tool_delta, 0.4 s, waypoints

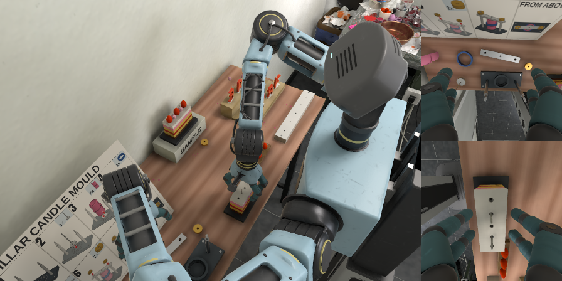R 72 895 538, 0 100 0, -85 0 53, 54, tips 19 -35 131, 19 35 131, -19 35 131, -19 -35 131. L -179 770 339, 0 100 0, 52 0 86, 112, tips 19 66 131, 19 -66 131, -19 -66 131, -19 66 131. Base. Camera 974, -3 78 63, 100 3 0

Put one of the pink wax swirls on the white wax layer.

R500500462500500500499t500500501i500500501m500500500r500500500 L500500500i500499500m500499500r500500500 B500500500
